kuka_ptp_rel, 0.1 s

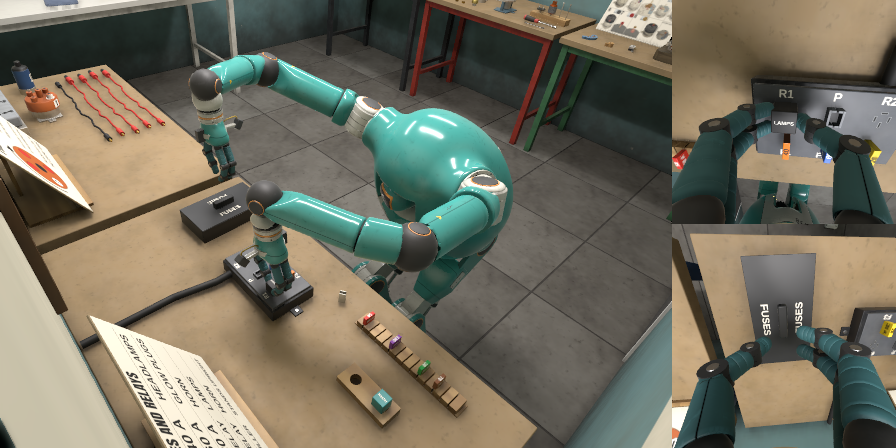R joints 138 76 -84 85 -67 99 121, 562 -254 952, -1 8 -100, -17 98 8, 27, tips 0 -23 146, 12 22 147, -12 22 147. L joints 129 48 -77 76 -81 99 -26, 595 96 866, -2 6 -100, 13 -99 -6, 21, tips 0 20 144, 12 -19 146, -12 -19 146. Torso joints 297. Base. Camera 906 717 1641, -46 -60 -65, -82 57 6

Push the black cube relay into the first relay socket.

R: PTP_REL {A1 -0.02, A2 -0.03, A3 0.00, A4 -0.07, A5 -0.01, A6 0.00, A7 -0.05}
R: GRIP(27.4)
L: PTP_REL {A1 0.01, A2 -0.04, A3 -0.03, A4 -0.09, A5 0.00, A6 -0.01, A7 -0.05}
L: GRIP(8.4)
L: SET_thumb({thumb_x 0.0, thumb_y 25.9, thumb_z 13.4})
L: SET_index({index_x 0.0, index_y -21.2, index_z 9.3})
L: SET_middle({middle_x 0.0, middle_y -22.1, middle_z 9.5})
